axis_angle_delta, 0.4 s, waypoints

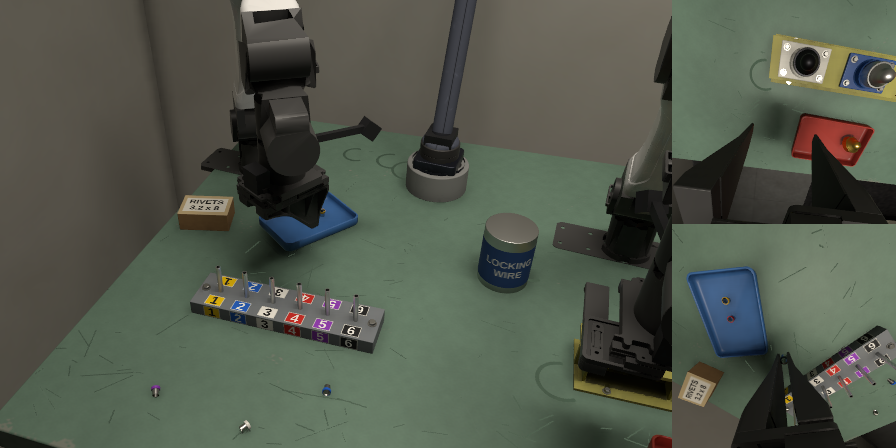R 256 -111 72, -1 0 -100, 44 90 0, 9. L 397 295 120, -4 -1 -100, -5 100 -1, 75. Camera 899 188 577, -75 -31 -59, -38 92 0

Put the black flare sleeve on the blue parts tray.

right position: -4.9 -4.8 -2.9; rotation: -0.34 0.61 0.72 0.3; gripper: 0.6
left position: 0.0 0.0 0.0
